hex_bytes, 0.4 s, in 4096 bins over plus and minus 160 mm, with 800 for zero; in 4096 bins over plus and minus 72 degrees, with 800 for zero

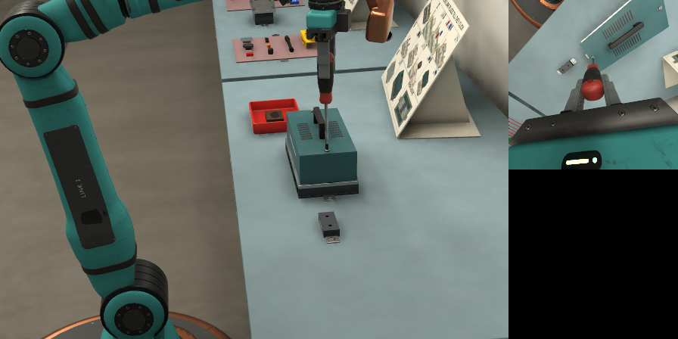R 111 513 1495, 0 100 0, 32 0 95, 31. Base. Camera 782, -2 43 90, 100 5 0

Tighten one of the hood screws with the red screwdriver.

80B7E38008027FFBDFCD7800800800
